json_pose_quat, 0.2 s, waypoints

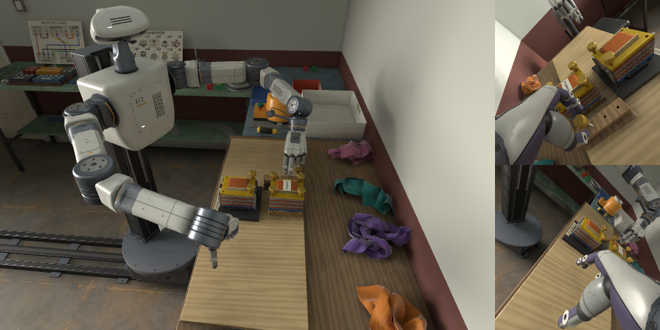R 628 -298 142, 0 1 -100, -41 91 1, 96, tips 15 -10 123, 24 103 125, 6 105 125, -10 40 66, -21 39 60. L 640 139 115, -1 0 -100, -33 94 0, 36, tips 15 -21 124, 24 -72 126, 7 -72 126, -10 -41 66, -21 -39 59. Base. Camera 963 -698 807, -41 68 -61, 86 50 -2
{"right": {"position": [0.628, -0.298, 0.142], "rotation": [0.000, -0.208, 0.978, 0.003], "gripper": 0.096, "thumb": [0.015, -0.010, 0.123], "index": [0.024, 0.103, 0.125], "middle": [0.006, 0.105, 0.125], "ring": [-0.010, 0.040, 0.066], "little": [-0.021, 0.039, 0.060]}, "left": {"position": [0.640, 0.139, 0.115], "rotation": [0.003, 0.167, -0.986, 0.001], "gripper": 0.036, "thumb": [0.015, -0.021, 0.124], "index": [0.024, -0.072, 0.126], "middle": [0.007, -0.072, 0.126], "ring": [-0.010, -0.041, 0.066], "little": [-0.021, -0.039, 0.059]}, "base": [0.000, 0.000, 0.000]}

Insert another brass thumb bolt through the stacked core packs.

{"right": {"position": [0.627, -0.298, 0.142], "index": [0.024, 0.104, 0.125], "middle": [0.006, 0.104, 0.125]}, "left": {"rotation": [0.009, 0.168, -0.986, 0.003], "gripper": 0.025, "thumb": [0.015, -0.026, 0.124], "index": [0.024, -0.066, 0.126], "middle": [0.007, -0.066, 0.126], "little": [-0.022, -0.039, 0.059]}, "base": [0.000, 0.000, 0.001]}
